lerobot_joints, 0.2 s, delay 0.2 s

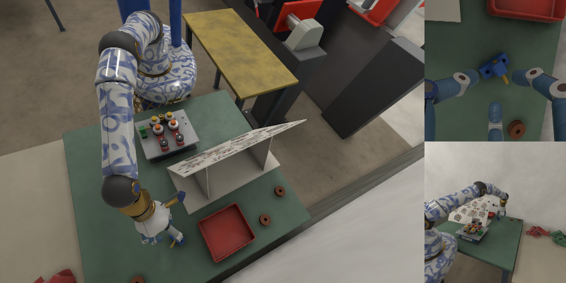R joints 26 64 13 50 10 53 -3, 733 -162 71, 33 22 -92, 88 -42 22, 44, tips 0 -30 146, 26 15 146, -25 15 147. Torso joints 575. Base. Camera 823 -149 725, -42 31 -85, 42 90 12
{"j1.pos": 25.6, "j2.pos": 63.5, "j3.pos": 12.6, "j4.pos": 50.3, "j5.pos": 9.9, "j6.pos": 53.2, "j7.pos": -2.9, "grip.pos": 31, "thumb_x.pos": 0.0, "thumb_y.pos": -30.0, "thumb_z.pos": 146.4, "index_x.pos": 26.1, "index_y.pos": 15.1, "index_z.pos": 146.4, "middle_x.pos": -25.4, "middle_y.pos": 15.0, "middle_z.pos": 146.7, "t1.pos": 575.3, "forward.pos": 0.0, "left.pos": 0.0, "turn_left.pos": 0.0}

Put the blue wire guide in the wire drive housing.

{"j1.pos": 25.1, "j2.pos": 63.7, "j3.pos": 12.5, "j4.pos": 50.3, "j5.pos": 10.0, "j6.pos": 52.9, "j7.pos": -2.3, "grip.pos": 31, "thumb_x.pos": 0.0, "thumb_y.pos": -30.2, "thumb_z.pos": 146.5, "index_x.pos": 26.4, "index_y.pos": 15.4, "index_z.pos": 146.5, "middle_x.pos": -25.7, "middle_y.pos": 15.2, "middle_z.pos": 146.8, "t1.pos": 575.3, "forward.pos": 0.0, "left.pos": 0.0, "turn_left.pos": 0.0}
